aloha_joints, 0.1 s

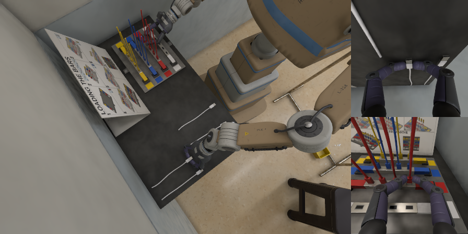R joints -4 16 -8 96 -6 -22 105, 505 -274 53, 90 16 -40, 17 -98 1, 7, tips 0 -11 145, 0 12 145. L joints 77 27 -117 61 -37 -16 47, 562 327 1, 45 9 -89, -19 98 0, 12, tips 0 14 130, 0 -15 131. Torso joints 533. Base. Camera 629 321 860, -11 -22 -97, -91 42 0
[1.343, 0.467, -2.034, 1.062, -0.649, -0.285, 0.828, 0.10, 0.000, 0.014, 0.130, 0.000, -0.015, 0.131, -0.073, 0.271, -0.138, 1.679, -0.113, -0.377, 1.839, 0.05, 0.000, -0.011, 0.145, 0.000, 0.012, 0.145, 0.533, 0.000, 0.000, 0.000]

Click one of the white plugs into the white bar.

[1.340, 0.464, -2.035, 1.054, -0.647, -0.281, 0.826, 0.05, 0.000, 0.011, 0.130, 0.000, -0.010, 0.131, -0.069, 0.266, -0.142, 1.650, -0.111, -0.359, 1.833, 0.00, 0.000, 0.012, 0.132, 0.000, -0.022, 0.124, 0.533, 0.000, 0.000, 0.000]
